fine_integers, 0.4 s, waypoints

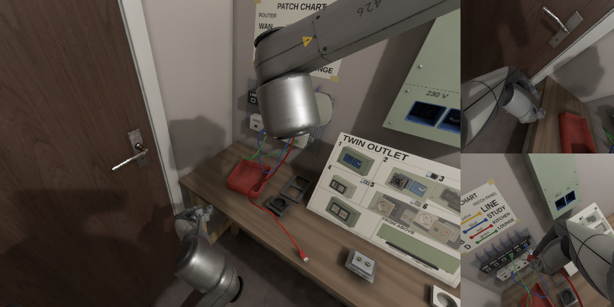R 630 33 1214, 76 42 -50, 48 -88 -1, 3, tips 16 35 134, 18 58 135, 7 49 68, -11 47 60. L 489 236 919, 92 -11 -37, 3 -94 34, 12, tips 15 -30 135, 16 -70 136, 7 -47 80, -11 -44 71. Base. Head 19 37. Camera 136 29 1429, 76 26 -60, 32 -95 0
62983,3269,121438,-24460,-6091,-14012,303,1594,3458,13396,1779,5836,13532,729,4925,6780,-1105,4706,5960,48932,23620,91873,23733,3127,15756,1212,1521,-3042,13455,1626,-7039,13561,721,-4710,8005,-1099,-4372,7122,0,0,0,3307,6419

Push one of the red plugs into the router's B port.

68504,7290,116505,-25838,-6038,-12378,0,1396,7073,11696,2398,2435,11533,727,4922,6787,-1104,4713,5963,48928,23673,91863,23726,3108,15776,1194,1499,-2993,13440,1619,-7062,13568,715,-4708,8012,-1097,-4372,7131,1,7,2,3304,6420
